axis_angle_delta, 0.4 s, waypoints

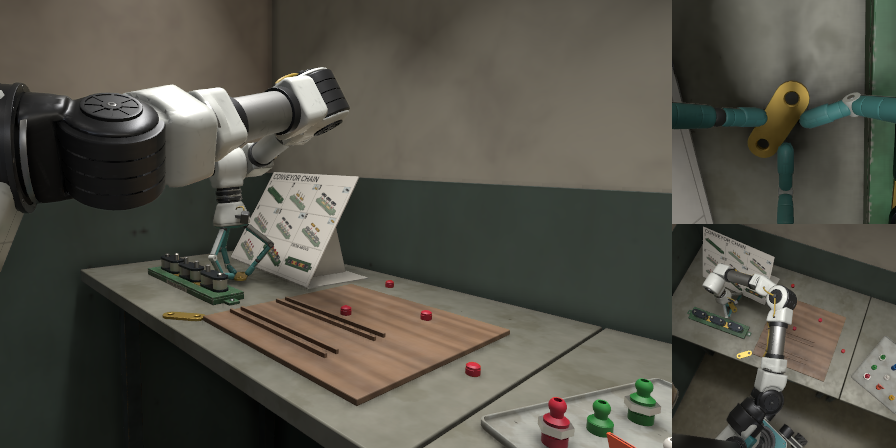R 578 -439 -11, -3 -10 -99, 30 95 -11, 31, tips 0 -23 167, 18 12 167, -17 12 167. Base. Camera -530 -242 285, 92 -37 -13, -37 -93 2

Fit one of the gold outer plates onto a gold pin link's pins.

position: 1.3 5.5 5.4; rotation: 0.04 -0.01 1.00 14.6; gripper: 1.6; thumb: 0.0 0.4 -0.2; index: -0.2 -0.3 -0.1; middle: 0.1 -0.2 -0.1
base: 0.0 0.0 0.0
